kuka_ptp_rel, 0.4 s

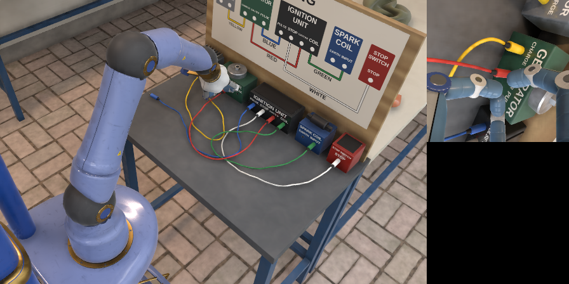R joints -3 23 9 106 9 16 6, 628 130 56, 55 20 -81, 83 -12 54, 13, tips 0 -3 127, 17 10 134, -17 10 134. Torso joints 377. Base. Camera -163 -535 910, 52 44 -73, 69 -72 5

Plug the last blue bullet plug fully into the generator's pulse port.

PTP_REL {A1 10.72, A2 -1.48, A3 12.06, A4 0.36, A5 3.40, A6 5.22, A7 -16.64}
GRIP(27.9)
SET_thumb({thumb_x 0.0, thumb_y -5.2, thumb_z 3.4})
